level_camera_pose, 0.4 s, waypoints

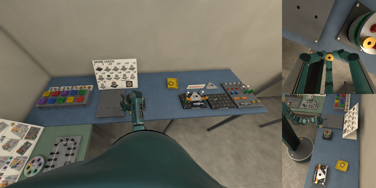R -103 745 357, 0 100 1, 100 0 0, 19, tips 0 -16 152, 16 9 151, -16 9 152. Base. Head 8 54. Camera 837, 0 81 58, 100 0 0
R474686339500600501600500500019t500500500i500500500m500500500 B500500500 E500500

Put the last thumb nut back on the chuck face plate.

R478673351500600500599500516004t500512494i486491492m516490490
